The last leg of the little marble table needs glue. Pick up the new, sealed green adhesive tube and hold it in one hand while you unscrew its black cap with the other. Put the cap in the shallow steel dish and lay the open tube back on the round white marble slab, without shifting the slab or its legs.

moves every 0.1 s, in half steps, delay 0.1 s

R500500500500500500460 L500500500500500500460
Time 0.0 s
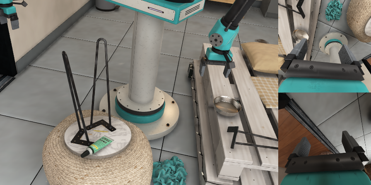C536 R336667617501600500581499441094 L591651502500600500400500499094

R514502495499508496460 L488504494500502500460
R537506487500522490460 L470510484500504500460
R562510477503536483460 L447518473501508502467
R583512472504548478460 L428524467501512502500
R597512467506554474466 L418528462498512501500
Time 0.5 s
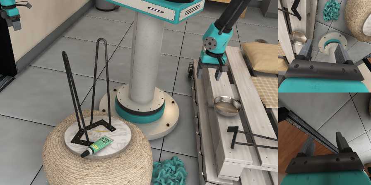C536 R346668613510600500567493426059 L582654498500600500400500503063

R601512467507556471500 L414528460498512501500
R603512463508556470500 L414528460499512503500
R608510462510556469500 L417528460499512503500
R609510461512556468500 L417528460497512502500
R611510460513556466500 L417528460497512502500
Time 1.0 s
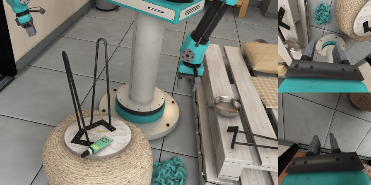C536 R374671604535594495518489402030 L559662487499600499401499515052

R616510457514558464500 L415530461497512502500
R615508455515558463500 L415530461496514501500
R615508455514556461500 L413530463496514501500
R615506455516554460500 L416528463495514503500
R616506454518554459500 L416530463494514502500
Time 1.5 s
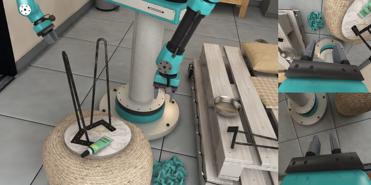C536 R405674592559579482464506407030 L535670478498600496404499527052

R614504453518554456500 L416530463494514502500
R612504454519552453500 L415528464494514502500
R614504453519550453500 L415528464494514502500
R614504453520548452500 L415528464493512500500
R611504453520546452500 L413528463493512500500
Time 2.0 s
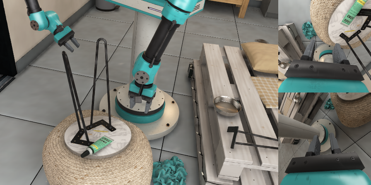C536 R436675579574556463435543437030 L512678468496600491408500539052

R609502454519544450500 L415526464492512503500
R610502455519542450500 L415524464492512503500
R611500457519542450500 L413526465492512503500
R611500457518540449500 L413528465492512503500
R611500457520538448500 L417534468492510503500
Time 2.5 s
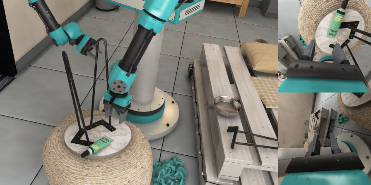C536 R466675566574531441446580474030 L488685459494599485413502549052

R610500458520536448500 L422544469494510502500
R603498463516534450500 L440556473496508501500
R589500467514530457500 L464562479497504502500
R571500476512522465500 L483558485
R552500484509516474500 L495544489
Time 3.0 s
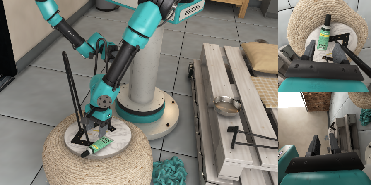C536 R492675555563511423483599500030 L472699453491598482416503555052

R533500492503510483500 L500528493
R517500496502506492500 L502514496
hold
hold
L500500500
hold
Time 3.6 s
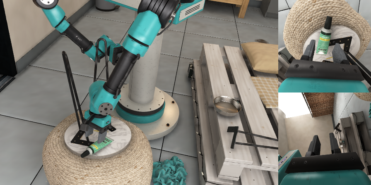C536 R498675554559507419494600504030 L471704451491598482416502555052

hold
L499504498
L497522495
L493544490
L492552488
L492550488
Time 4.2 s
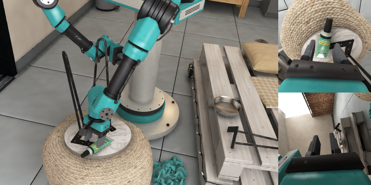C536 R498675554559507420493600504030 L470711450491598482416502555052

L494540492
L497530495
L498520497
L499514498
hold
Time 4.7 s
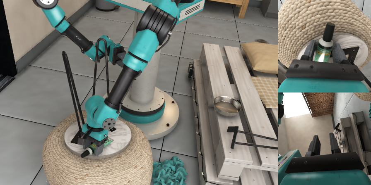C536 R498675554559507420493600504030 L469719448491598482416502555052

hold
L500502500500500500496
hold
L500502500500500500496
L500502500500500500496
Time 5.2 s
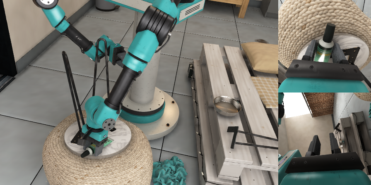C536 R498675554559507420493600504030 L469720448491598482416503555046

L500502500500500500496
L500500500500500500496
hold
L499500498500500500496
hold
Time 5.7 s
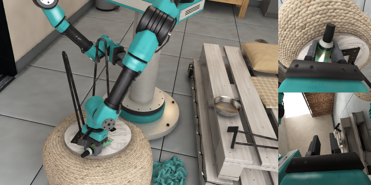C536 R498675554559507420493600504030 L469720448492598482416503555041

L500500500500500500496
hold
L500500500500500500496
hold
L500500500500500500506
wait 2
L501492502501500502506
L502480503
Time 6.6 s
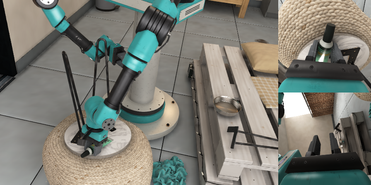C536 R498675554559507420493600504030 L469720448492598482416503555038

L503458505
L508438512
L525422519500494500500
L551418528500488500500
L579436538503478501500
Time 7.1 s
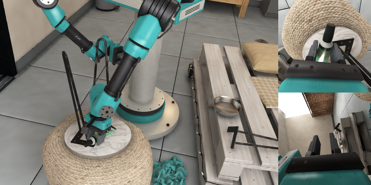C536 R498675554559507420493600504030 L473705451491598481415502552038

L601458547506470501500
L599474558508466504500
L585478567511462505500
L571478578511460502500
R502500499 L558478584510460500500
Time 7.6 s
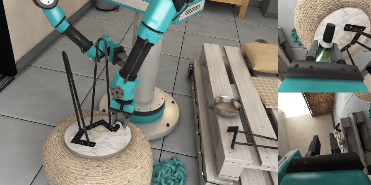C536 R498675554559507420493600504030 L497695466492599485403496525038

R504500495 L549478588510460500500
R506500491 L546476587511460502500
R510500486 L547476589511460502500
R514502481499500498500 L550476590509458503500
R517502479 L551474591511456505500
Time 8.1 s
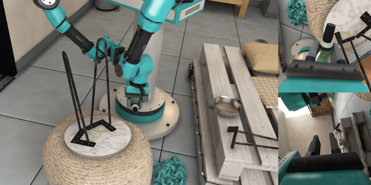C536 R500675551559507420494600504030 L511689489494599492401493487038

R517500479 L548474591512456504500
R517500479 L545476586512456504500
R515500483 L540478579512460504500
R511502488 L530480564511468505500
R508500490 L521484548508474504500
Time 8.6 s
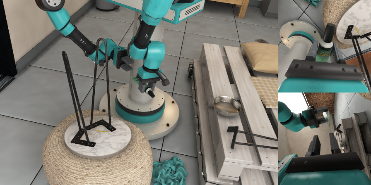C536 R504675546559507420494600504030 L523682512491600499414492450038

R505500494 L512492528504484502500
R502500496 L507496514503492501500
hold
hold
hold
R516504481
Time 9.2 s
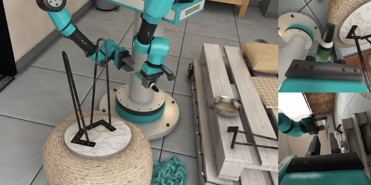C536 R505675544559507420494600504030 L525681517490599501419493441038

R533508463
R538510457498500501500
R536508458
R534506462498500501500 L501498502
R528504466
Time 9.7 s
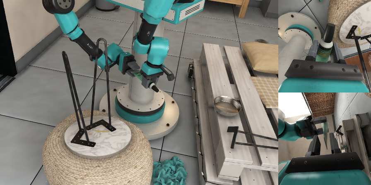C536 R513677536559506420494600503030 L525681517490599501419493441038

R522502472
R517502479
R513502486
R507500493
hold
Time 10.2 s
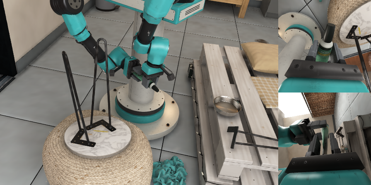C536 R518678529559506420493600503030 L525681517490599501419493441038

hold
hold
R500500500500500500497
hold
R500502500500500500497
hold
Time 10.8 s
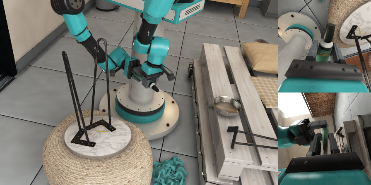C536 R519678528559506420493600503027 L525681517490599501419493441038

R500500500500500500497
hold
R500500500500498500497
hold
R500500500500500500497
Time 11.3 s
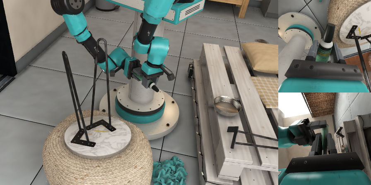C536 R519678528559506420493600503018 L525681517490599501419493441038

hold
R500500500500500500497
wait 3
L500500500500500500518
hold
R500500500500500500497
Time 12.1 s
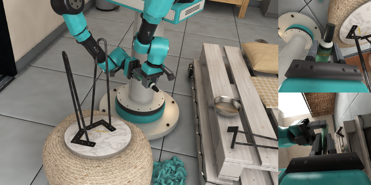C536 R519678528560506420493600503016 L525681517490599501419493441042

hold
R500498500499500498497
hold
hold
R500500500500500500497
L502494499
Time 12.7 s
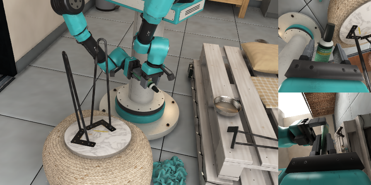C536 R519678528560506420494600503015 L525681517490599501419493441056

L502480499
R498498501501500497500 L504456495499510503500
R498494501503500493500 L506426488498526508500
R497490502505500487500 L506422484496546515500
R495486503510500479500 L504442478493570525500
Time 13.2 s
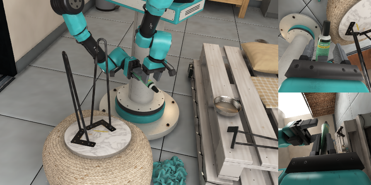C536 R518678528560506420496600504015 L526671516487599502415490449056

R495484503512502475500 L503458476489586530500
R495484503511500473500 L502466479483590531500
R493484505511500473500 L501468480478588532500
R492482503511500473500 L503468483476586531500
R492482503511498473500 L504466485473586531500
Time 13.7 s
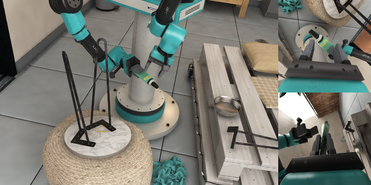C536 R517674530560500420518597514015 L527658510465593508410464524056

R492484503512498472500 L503466486468584532500
R493482505512498472500 L504468488467582533500
R493482505511498470500 L504468488463582535500
R493482505513498469500 L502470489459580536500
R493482505513496469500 L502470492457578537500
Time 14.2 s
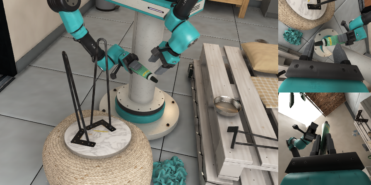C536 R515669530560493421543587525015 L528650506448584517469463588056

R492482506513496469500 L500470490456576538500
R492482506514496471500 L500472490451576539500
R493482505512496472500 L498474489450574540500
R492482503512496472500 L496478491450570540500
R491482504512496472500 L495480493447568539500
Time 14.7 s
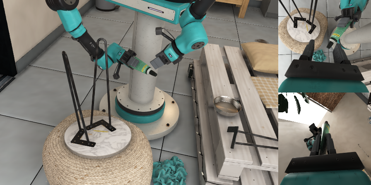C536 R513664532560486421564568537015 L528642504436572526544508589056

R491482504511494470500 L497480495445568540500
R493482505511494470500 L497482495446566542500
R493482505512494472500 L498484494445566543500
R492482506512494472500 L499484496443564544500
R491482504514494471500 L501486497444564546500
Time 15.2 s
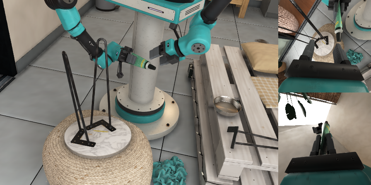C536 R511659533559479422577544547015 L527637502429561535571564530056

R493484505512494472500 L499488498445562547500
R492484506512494472500 L501490497445562550500
R492484506512494472500 L502492499446560552500
R491482504511492473500 L503494501446560552500
R492482503511492473500 L503496501449558552500
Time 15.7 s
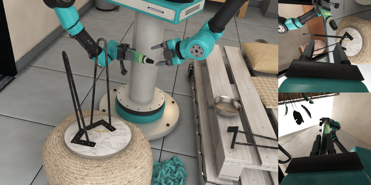C536 R508655535557473422582516555015 L527633501429550549529584455056

R492484503511492473500 L503496501451558556500
R493486505511492473500 L504496502450558559500
R492484506510492476500 L505498504452558560500
R493486505509494477497 L502500506457554557500
R493488505510494479500 L500502510461548553500
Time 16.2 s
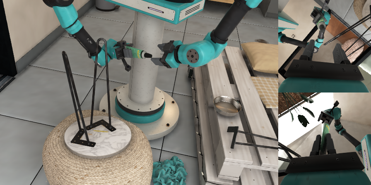C536 R506650536556467424578490562015 L528632502436541565455548425056

R495490503507494483500 L496504515469540546500
R497492502504496488500 L491508518479528534500
R498496501502498492500 L490508517488518521500
R498498501 L492506513494508509500
L495502506
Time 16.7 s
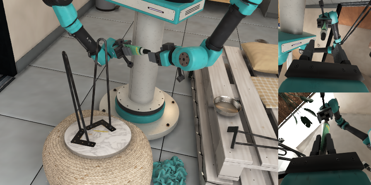C536 R505648537554464424573475564014 L527634506445536575421507439056

L498500504500500500500
L500500500
hold
hold
hold
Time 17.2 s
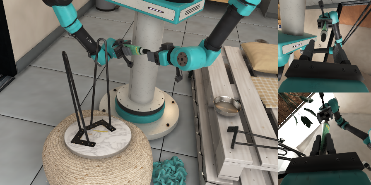C536 R505648537554464424573475564014 L526634507445536576420505440056

L488506521507492493496
L474512540513484484500
L470516548516482481496
L470516545513484484496
L475514534508492490500
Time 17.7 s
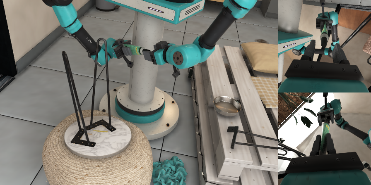C536 R505648537554464424573475564014 L521637515441535573428520433048

L481510525502498496496
L487506516
L491504508500500500496
hold
L500500500500500500496
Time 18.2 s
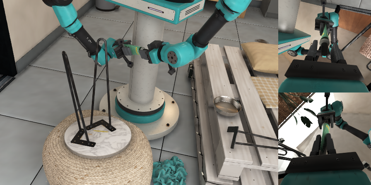C536 R505648537554464424573475564014 L517639520441535572431523432040

L500500500
hold
L500500500500500500493
hold
L500500500500500500493
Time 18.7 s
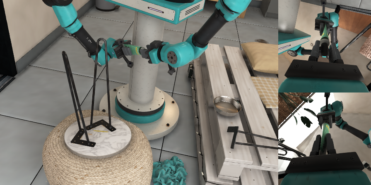C536 R505648537554464424573475564014 L517639520441535572431523432029

hold
L500500500500500500493
hold
hold
hold
L500500500500500500493
L500500500500500500504
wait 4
R500498500498500501500 L500500500513492486500
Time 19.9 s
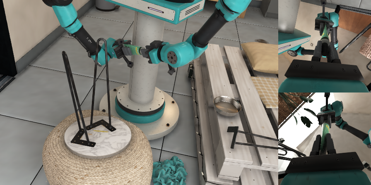C536 R505648537554464424573475564014 L517639520441535572431523432020

R500498500497502502500 L500500500526484470500
R500500500495502506500 L500500500537478455500
R502500499493504507500 L500500500548472443500
R502500499492506510500 L500500500557466431500
R500500500492506510500 L500500500561464426500
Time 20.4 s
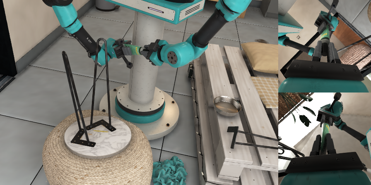C536 R505648537554463424575481563015 L517639520441535572461566436020

R499500498492504510500 L500500500561462426500
R499500498491504508500 L500500500563462425500
R500498500491506508500 L500500500563462425500
R500498500492506510500 L500500500564464424500
R500498500492504510500 L500500500563464425500
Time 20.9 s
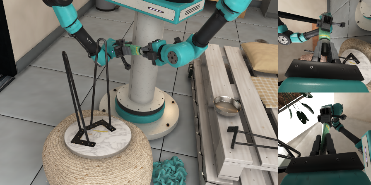C536 R505648537554463424580493560014 L517639520440535572537592485020

R500500500491504508500 L500500500563462425500
R502500499491506508500 L502500499563462425500
R502500499492506510500 L502500499563464425500
R500500500492504510500 L500500500563464425500
R500500500492504510500 L500500500563464425500
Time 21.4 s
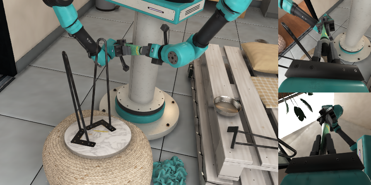C536 R505648537554462425582505557014 L517639520441535572580536548020

R500500500492504510500 L500500500563462425500
R500498500492504510500 L500500500563462425500
R499498498491504511500 L499498498563462425500
R500500500491506508500 L499500498563464425500
R500500500491506508500 L500500500561464426500
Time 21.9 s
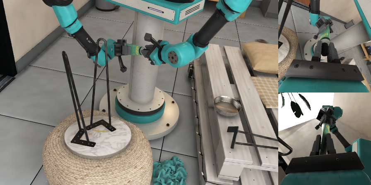C536 R505648536555461426583517552014 L517639520440535572551447568020

R500500500492504510500 L500500500561464426500
R502500499492504510500 L502500499563462425500
R502500499491504508500 L502500499563462425500
R500498500491504508500 L502500499564462424500
R500498500491504511500 L501498497564462424500
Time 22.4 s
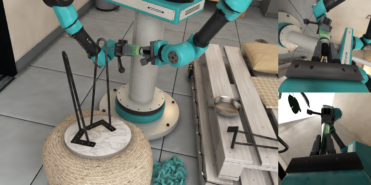C536 R505648536555461426584528547014 L518639520441536572477407527020

R500500500491506511500 L501498497563462425500
R500500500491506508500 L502500496563462425500
R498500501491504508500 L503500498563464425500
R498500501492504510500 L504498495560464429500
R498500501493504507500 L504498495552468438500
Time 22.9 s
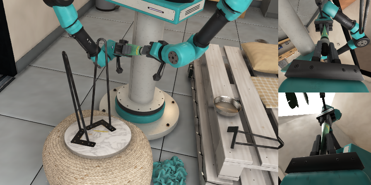C536 R505648536555460427582540540014 L518639519441535572423448462020

R498500501495504506500 L504498495541476450500
R498500501 L502498499522486472500
L500500500507496493500
hold
hold
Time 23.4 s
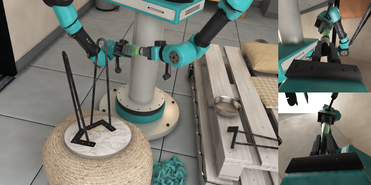C536 R505648536555460427582544537014 L518638519441535572420484442020

L505496494
L515492483
L532482461496502505500
L547476445491502511500
L561488451476496521500
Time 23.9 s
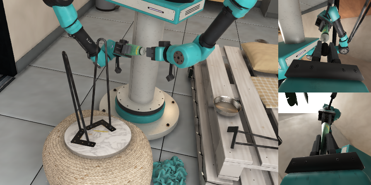C536 R505648536555460427582544537014 L523635512440536572420481443020

L564508470463486531500
R503504498498502504500 L561528497458480527500
R505510497497504509500 L559540515456478518500
R507514495494506516500 L566550532465476502500
R508518494493508522500 L580558542475470488500
